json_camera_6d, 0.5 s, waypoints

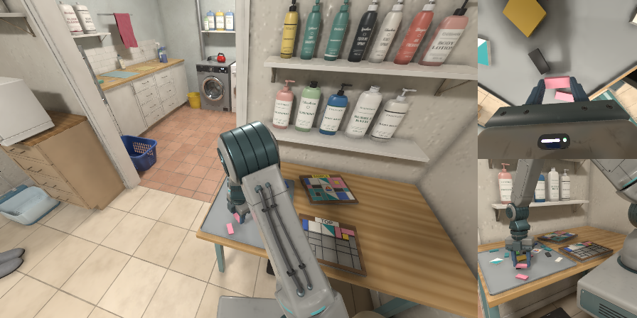R -3 259 811, -1 78 63, 57 52 -64, 49. Base. Camera 749, 0 -78 -62
{"arm": {"position": [-0.003, 0.259, 0.811], "rotation": [0.823, -0.353, 0.446, 0.568, 0.518, -0.639], "gripper": 0.049}, "base": [0.000, 0.000, 0.000]}

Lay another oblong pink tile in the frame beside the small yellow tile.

{"arm": {"position": [0.191, 0.271, 0.759], "rotation": [0.618, -0.491, 0.614, 0.786, 0.390, -0.479], "gripper": 0.046}, "base": [0.000, 0.000, 0.000]}
